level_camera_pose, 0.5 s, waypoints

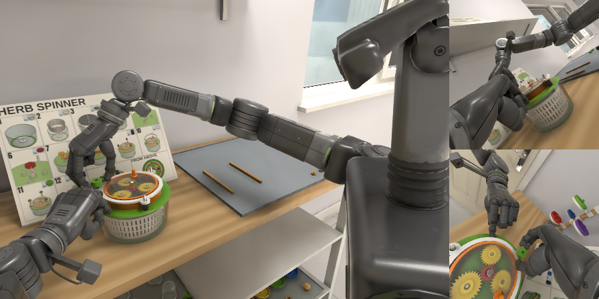R -284 336 580, 0 100 0, -73 0 -68, 31, tips 15 24 124, 24 70 125, 7 70 125, -10 41 65, -21 38 59. L -240 371 504, 12 64 76, -10 77 -63, 0, tips 21 -44 80, 17 -51 125, 6 -44 74, -10 -40 66, -22 -39 60. Base. Camera 467, 1 40 92, 100 -2 0
R429584395500600500427500432031t500500500i500500500m500500500r500500500l500500500 L440593376512564576490577437000t500500500i500500500m500500500r500500500l500500500 B500500500

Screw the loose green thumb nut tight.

R429584395500600500473500404031t500499500i501500500m500499500r500499500 L440594376512564576490577437000i500502499r500499500
